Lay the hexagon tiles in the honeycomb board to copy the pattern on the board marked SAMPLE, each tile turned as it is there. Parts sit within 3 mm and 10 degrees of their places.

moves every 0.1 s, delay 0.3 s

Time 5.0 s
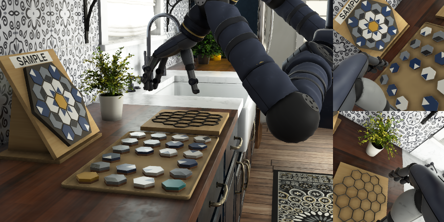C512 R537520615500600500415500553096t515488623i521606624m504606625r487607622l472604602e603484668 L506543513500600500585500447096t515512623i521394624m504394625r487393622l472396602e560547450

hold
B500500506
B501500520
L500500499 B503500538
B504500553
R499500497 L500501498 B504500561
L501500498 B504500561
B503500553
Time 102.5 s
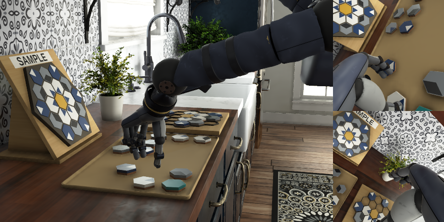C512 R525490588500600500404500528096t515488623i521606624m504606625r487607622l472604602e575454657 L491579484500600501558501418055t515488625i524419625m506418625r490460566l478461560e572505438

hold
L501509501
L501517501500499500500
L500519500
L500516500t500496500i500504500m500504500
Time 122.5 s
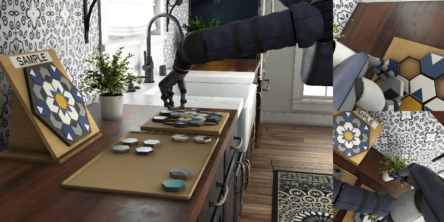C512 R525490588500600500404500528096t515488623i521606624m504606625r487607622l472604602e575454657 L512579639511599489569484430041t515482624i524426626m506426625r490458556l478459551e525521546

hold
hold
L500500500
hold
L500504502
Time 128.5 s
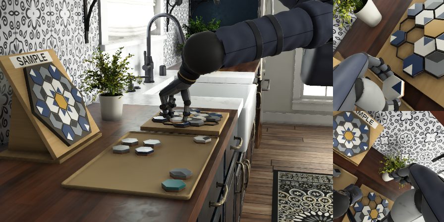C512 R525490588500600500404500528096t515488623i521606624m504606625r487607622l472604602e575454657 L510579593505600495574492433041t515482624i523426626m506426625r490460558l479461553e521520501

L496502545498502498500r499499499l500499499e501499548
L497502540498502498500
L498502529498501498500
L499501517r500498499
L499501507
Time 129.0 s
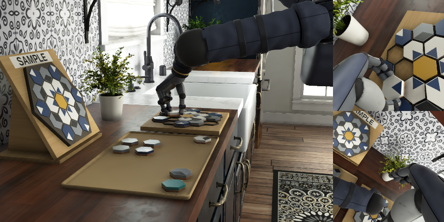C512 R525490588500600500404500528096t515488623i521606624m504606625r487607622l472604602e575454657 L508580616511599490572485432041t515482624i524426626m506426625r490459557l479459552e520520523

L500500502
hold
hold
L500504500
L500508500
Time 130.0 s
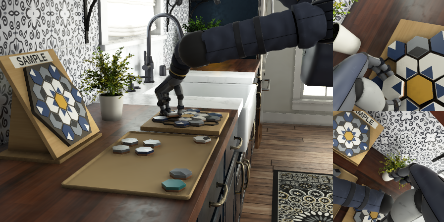C512 R525490588500600500404500528096t515488623i521606624m504606625r487607622l472604602e575454657 L508583625512599488571483431041t515482624i524426626m506426625r490457556l478459551e522523533

Lt500502500i500496500m500496500
Lt500503500i500495500m500495501
L500499500t500504500i500495500m500491501r500502504l500500503
L500494500t500502500m500495500l500501503
L500489499r500502506l501502506
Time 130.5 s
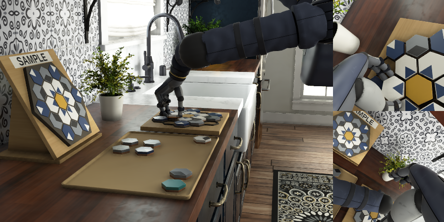C512 R525490588500600500404500528096t515488623i521606624m504606625r487607622l472604602e575454657 L508584625512599488571483431046t515485624i524423626m506425624r490457556l478459551e522523533

L499486494
L497485487501501501500r500500504l500500503
L493487474r500500502l500500502e494491471
L491491461502501502500r500500502e494492459
L489495453503500502500r500500502e497497449
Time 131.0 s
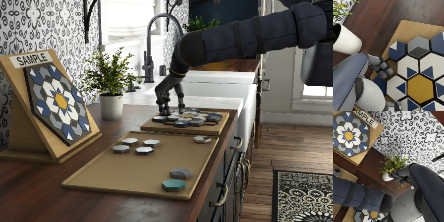C512 R525490588500600500404500528096t515488623i521606624m504606625r487607622l472604602e575454657 L508580623512599488571483431055t515488624i524419626m506418625r490459562l479461557e521521530

L489498450503501502500l501500501e501500447
L489500450502501502500r500501501e504498447
L489501450502501502500e508498447
L488500450502501502500e511496450
L488500450502501502500
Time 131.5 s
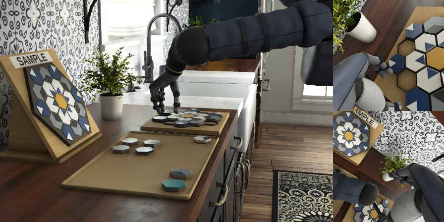C512 R525490588500600500404500528096t515488623i521606624m504606625r487607622l472604602e575454657 L503576604508599492570489430055t515488624i524418626m506418625r490459565l479461559e519519509

L489502450502501502500
L489504450503501502500
L489506453503501503500
L490507458
L493507469501500501500
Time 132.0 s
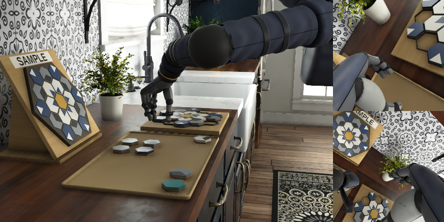C512 R525490588500600500404500528096t515488623i521606624m504606625r487607622l472604602e575454657 L496577574503600497569496428055t515488624i524418626m506418625r490460566l479461560e529517477

L495505481501500501500
L498503492
hold
hold
L500510501e498500502
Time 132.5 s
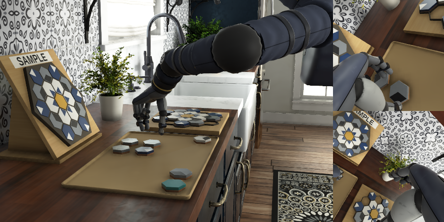C512 R525490588500600500404500528096t515488623i521606624m504606625r487607622l472604602e575454657 L492580557500600500569500427055t515488624i524418626m506418625r490460566l479461560e537517465

L500519500500501500500
L500520500
L500516500t500496500i500504500m500504500
L501509500t500495500i500505500m500505500
L501504500t500495500i500505500m500505500
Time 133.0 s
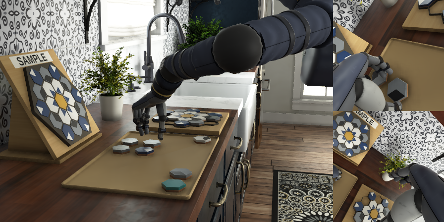C512 R525490588500600500404500528096t515488623i521606624m504606625r487607622l472604602e575454657 L492584557500600500568500427055t515488624i524418626m506418625r490460566l479461560e536517466

Lt500496500i500506500m500505500
Lt500496500i500506500m500505500
Lt500501500i499500500m500505500
L500499500t500497499i499502499m500501499
L500493500t501492499i499504499m500502499r500499498l500500499
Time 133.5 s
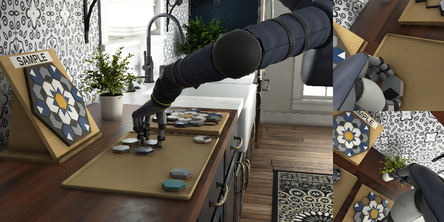C512 R525490588500600500404500528096t515488623i521606624m504606625r487607622l472604602e575454657 L492589557500600500568500427044t515483625i524425626m506424625r490460566l479461560e536520467

L500486501500499500500t501487498i500506499m500503499r500500497l500500497
L501481506500498500500m500504499r500500497
L502480512499495499500t501488498i500507499m500505499r500500497l501500497
L502484523499491499500i499507499r500500497
L503489533499487498500r500500497l501499498
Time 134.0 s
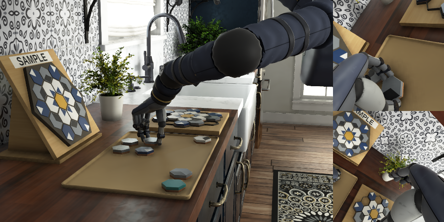C512 R525490588500600500404500528096t515488623i521606624m504606625r487607622l472604602e575454657 L492586557500600500568500427042t515482624i524426625m506425625r490460564l479461558e536519466

L504494539498484498500r500500497l500500498
L504498542498483498500e478506546
L504500543498483498500r500499497l500500498e480505550
L504500542498482498500
L504499542499482498500
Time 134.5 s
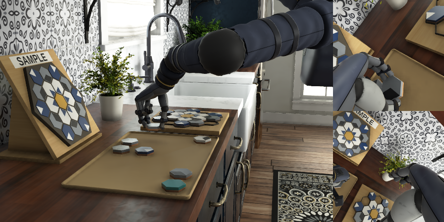C512 R525490588500600500404500528096t515488623i521606624m504606625r487607622l472604602e575454657 L493579570503600498581497441042t515482624i524426625m506425625r490460560l479460554e529520478

L504499542499483498500r499499499l500499499
L504500542499483497500
L504500542499482497500e498501555
L504500542500482498500r500498499l500499499
L504499543500483498500
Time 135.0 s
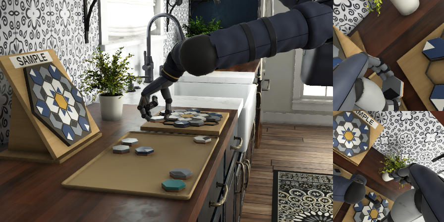C512 R525490588500600500404500528096t515488623i521606624m504606625r487607622l472604602e575454657 L495579595509600498596491474042t515482624i524426625m506425625r490459557l479460552e520524512

L504500542500483498500
L504501541500483498500
L504502539500484498500
L504502535500485498500
L503502526500489499500
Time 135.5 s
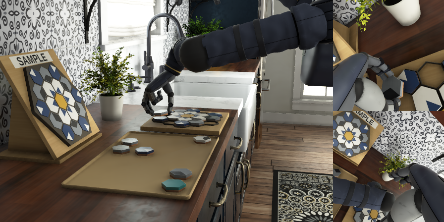C512 R525490588500600500404500528096t515488623i521606624m504606625r487607622l472604602e575454657 L497579616514599501599486503042t515482624i524426625m506425625r490457556l478458551e523525536

L502502515501493499500
L500501506501497500500
hold
hold
hold
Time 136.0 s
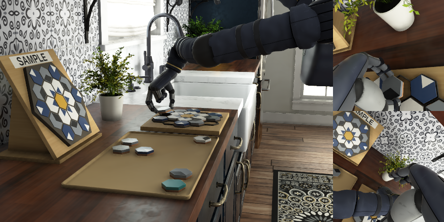C512 R525490588500600500404500528096t515488623i521606624m504606625r487607622l472604602e575454657 L499580633517598505595482527042t515482624i524426625m506425625r490457556l478458551e532525558

L501503501
L501507502e501498503
L500509502e502500503
L499508500t501491499i500505499m500504499
L500506499t500497500i500502500m500501500
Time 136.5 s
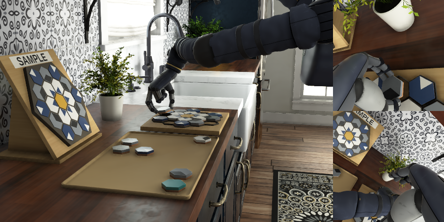C512 R525490588500600500404500528096t515488623i521606624m504606625r487607622l472604602e575454657 L499581633517598505595483527042t515482624i524426625m506425625r490457556l478458551e532525558

L500502500t500501500i500499500m500499500
Lt500502500i500498500m500498500
Lt500503500i500497500m500497500
Lt500504500i500496500m500496500
L500498500i500495500m500495500r500502504l500501504
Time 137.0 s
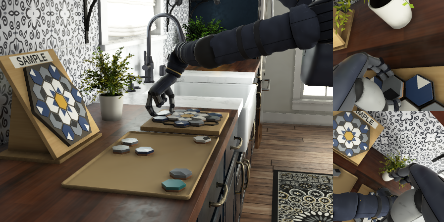C512 R525490588500600500404500528096t515488623i521606624m504606625r487607622l472604602e575454657 L499584633517598505595483527044t515484624i524425625m506424625r490457556l478458551e533526559

L500493500r500501504l500501503
L500489498r500502507l501502506
L498486493r500500504l501501503
L495485485500500501500r500500503l500500503e487488485
L491487473499500502500r500500502l500500502e482486472
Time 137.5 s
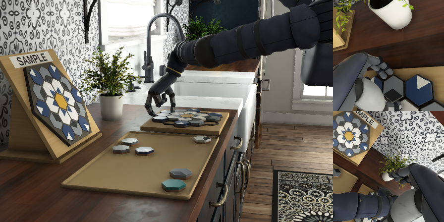C512 R525490588500600500404500528096t515488623i521606624m504606625r487607622l472604602e575454657 L499583634517598505595483527054t515487624i524419625m507419625r490458559l478459554e533525559

L487491460499500502500r500500502e479491460
L485496451499500503500e480497452
L484499447499500503500r500501501l501500501
L483500447499500503500r500501501
L483500447499500503500
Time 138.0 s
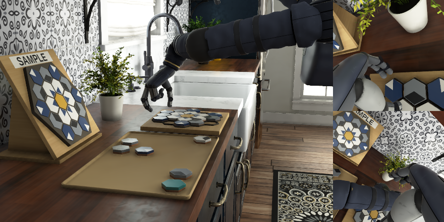C512 R525490588500600500404500528096t515488623i521606624m504606625r487607622l472604602e575454657 L494576620513599504595486527055t515488624i524419625m507418625r490459565l478461558e523520541

L484500448498500503500e495497451
L484501448498500503500e498496451
L483502447499500503500e502502452
L483504447499499503500e505503453
L484505450499499503500
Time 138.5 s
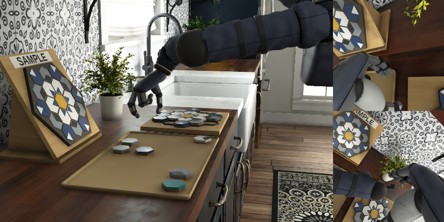C512 R525490588500600500404500528096t515488623i521606624m504606625r487607622l472604602e575454657 L486576594507600502596492527055t515488624i524419625m507418625r490460566l479461559e519520519

L486507456499500503500
L490507468499500502500
L494505480499500501500
L497502491
L499501498500500501500
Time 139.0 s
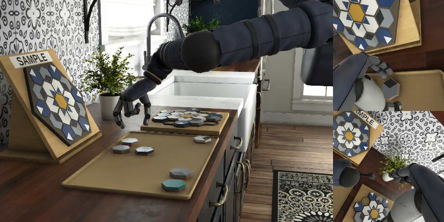C512 R525490588500600500404500528096t515488623i521606624m504606625r487607622l472604602e575454657 L477579567501600501596498528055t515488624i524419625m507418625r490460566l479461559e522521495

hold
hold
L501509501500499500500
L501518502500498500500
L500520501e500507505
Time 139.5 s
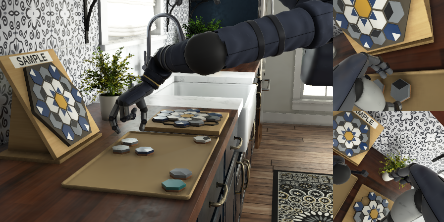C512 R525490588500600500404500528096t515488623i521606624m504606625r487607622l472604602e575454657 L475580561500600500596500527055t515488624i524419625m507418625r490460566l479461559e524521491

L499516500t500496500i500504500m500504500e500504503
L500510500t500495500i500505500m500505500
L501504500t500495500i500505500m500505500
L501501500t500496500i500505500m500505500
Lt500496500i500505500m500505500
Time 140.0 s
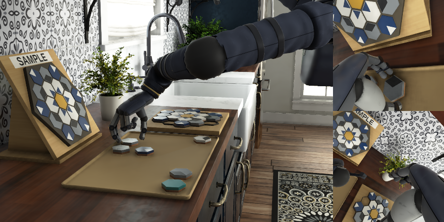C512 R525490588500600500404500528096t515488623i521606624m504606625r487607622l472604602e575454657 L475588561500600500596500529053t515487624i524419625m506419625r490460566l479461559e524524493

Lt500499500i500501500m500501500
L500499500t501495499i499502499m500501499r500500499
L500493500t501490498i499504499m500503498r500500497l500500497
L500486500t501488498i499505499m500505498
L501481502500502500500m500505499r500500497
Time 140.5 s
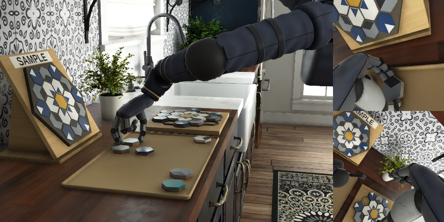C512 R525490588500600500404500528096t515488623i521606624m504606625r487607622l472604602e575454657 L476589562500600500596500529044t515483624i524425625m507424625r490460565l479461559e524524493

L503480505500505500500i500506499m500506499r500500497l501499498
L505483508500510501500l501499498
L507489511499514501500r500500497l500499498
L509494514499516501500
L509498515500518501500r500499497l500500498e500494496
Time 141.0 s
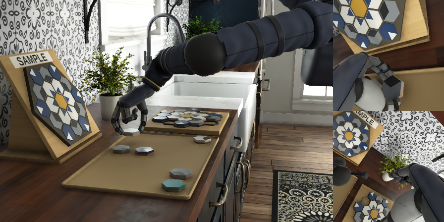C512 R525490588500600500404500528096t515488623i521606624m504606625r487607622l472604602e575454657 L477580563499600500598501521042t515482624i524425625m507425625r490460561l479460555e524521491

L509500515501519502500
L510500515501518502500m499505499l500499498
L510500515500518501500
L510500515500519501500r499499499
L510500515501519501500
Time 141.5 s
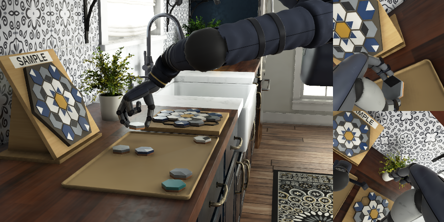C512 R525490588500600500404500528096t515488623i521606624m504606625r487607622l472604602e575454657 L481579571497600500600503492042t515482624i524425625m507425625r490459557l479459553e524519490

L510500515501518501500
L509499515501518501500t500489498r500498499l500500499
L509499515501518502500e500497498
L509500514502518502500e499494500
L510500515501518501500e499495500
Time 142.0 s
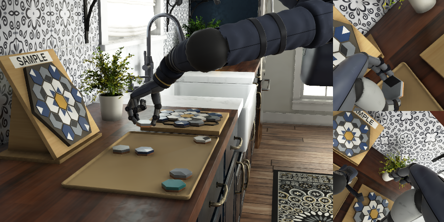C512 R525490588500600500404500528096t515488623i521606624m504606625r487607622l472604602e575454657 L486579579495600502591505459042t515482624i524425625m506425625r490458556l478458552e524519488

L509499515501518501500
L509500515502519501500
L509500514502519501500
L509499514501518501500
L509499515501518500500
